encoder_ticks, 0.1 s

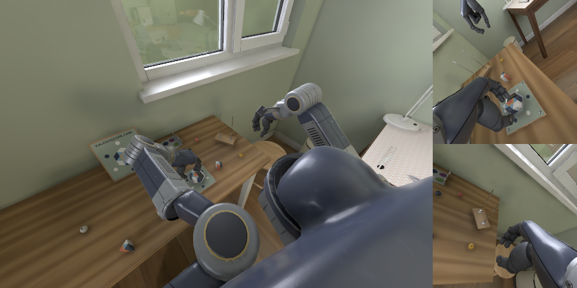R joints 107 67 -62 115 67 -88 16, 347 -481 923, 0 0 -100, 94 -35 0, 23, tips 15 28 125, 24 66 125, 7 66 125, -10 40 66, -21 39 59. L joints -79 85 94 82 -48 -88 -96, 406 -164 832, 1 -1 -100, -1 100 -1, 34, tips 15 -23 125, 24 -72 126, 6 -71 126, -10 -40 66, -21 -39 59. Torso joints 465. Base. Camera 95 -53 1327, 55 -42 -72, -61 -79 0
3261,2815,1342,3352,2809,1047,2227,23,15,28,125,24,66,125,7,66,125,-10,40,66,-21,39,59,1154,3017,3119,2986,1502,1047,955,34,15,-23,125,24,-72,126,6,-71,126,-10,-40,66,-21,-39,59,465,0,0,2048

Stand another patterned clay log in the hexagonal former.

3260,2815,1341,3352,2808,1047,2227,23,15,27,125,24,66,125,7,66,125,-10,40,66,-21,40,59,1151,3022,3113,3080,1492,986,904,34,15,-22,125,24,-72,126,6,-72,126,-10,-40,66,-21,-39,59,465,0,0,2048
